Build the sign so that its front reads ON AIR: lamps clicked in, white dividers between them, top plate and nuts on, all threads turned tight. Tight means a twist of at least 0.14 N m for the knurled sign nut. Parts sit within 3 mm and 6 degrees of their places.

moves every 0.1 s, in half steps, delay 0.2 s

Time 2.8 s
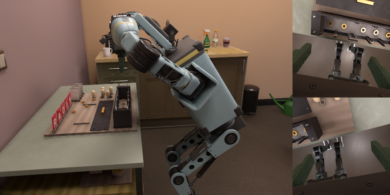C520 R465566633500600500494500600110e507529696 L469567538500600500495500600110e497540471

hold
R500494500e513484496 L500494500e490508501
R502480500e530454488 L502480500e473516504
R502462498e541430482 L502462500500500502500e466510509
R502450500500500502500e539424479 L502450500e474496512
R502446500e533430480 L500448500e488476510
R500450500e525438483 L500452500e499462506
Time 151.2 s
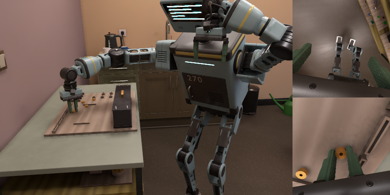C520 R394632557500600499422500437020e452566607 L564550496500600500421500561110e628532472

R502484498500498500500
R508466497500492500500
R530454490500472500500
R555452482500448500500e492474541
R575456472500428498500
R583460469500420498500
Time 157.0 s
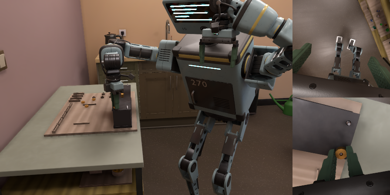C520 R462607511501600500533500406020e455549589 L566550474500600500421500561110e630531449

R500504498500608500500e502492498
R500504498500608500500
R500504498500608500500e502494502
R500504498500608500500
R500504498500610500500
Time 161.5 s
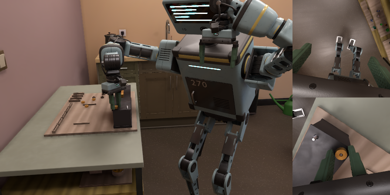C520 R462607511501600500455501411027e456547588 L566550474500600500421500561110e630532449

R498500500500476500500
R500500500
R500500500500500500473
R500500500
hold
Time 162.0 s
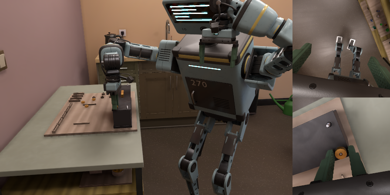C520 R462607511501600500493500400027e456548588 L566550474500600500421500561110e630532449

hold
R500500498500508502500
R500500498500548502500
R500500498500588500500e500498498
R500500498498608500500
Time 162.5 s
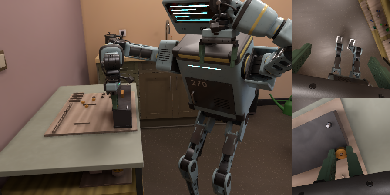C520 R462607511500600501487501401020e456547588 L566550474500600500421500561110e630532449

R500500498498612500500
R500500498500612500500
R500500498500612500500e502492498
R500500498500614500500
R500500498500614500500
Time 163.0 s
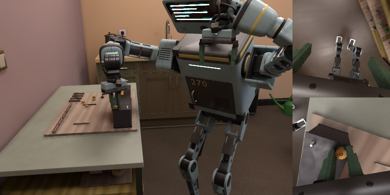C520 R462607511500600500410501457020e456545588 L566550474500600500421500561110e630531449

R500500498500610500500e502494500
R500500498500610500500
R500500498500612500500
R500500498500614500500
R500500498500612502500
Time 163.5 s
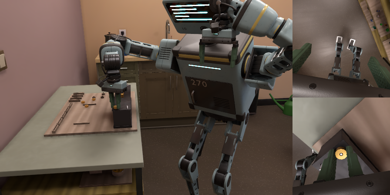C520 R462607511501600501418500557020e457542588 L566550474500600500421500561110e630531449

R500500498500612502500e504488499
R500500498500612500500
R500500498500610500500
R500500498500610500500e504490499
R500500498500612500500
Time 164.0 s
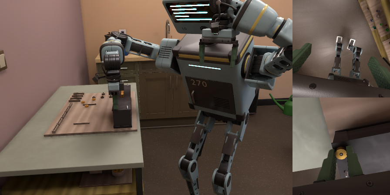C520 R462607511501600500509500600020e459538587 L566550474500600500421500561110e630531449

R500500500500612500500
R500500500500604500500
R500500500500566500500
R500500500500524500500
hold
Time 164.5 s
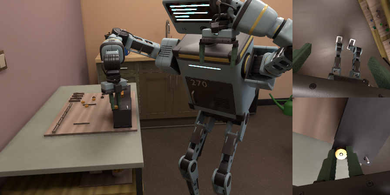C520 R462607511501600500588499548020e460535587 L566550474500600500421500561110e630532449

hold
hold
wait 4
R500500500500500500510
R500500500500500500507
hold
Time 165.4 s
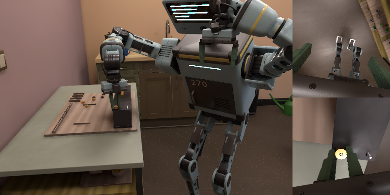C520 R462607511500600500590500544020e460534587 L566550474500600500421500561110e630532449

hold
R500500500500474500500
R500500500500430500500e494514503
R500502502500400500500
R500502502500390500500
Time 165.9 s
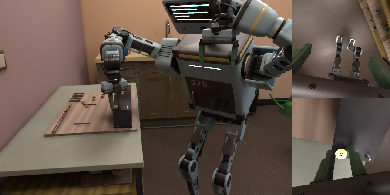C520 R462607511500600500577500564027e460536587 L566550474500600500421500561110e630532449

R500500500500388500500e492520503
R500500500500388500500
R500502500500390500500
R500500500500388500500
R500500500500388500500e496514501
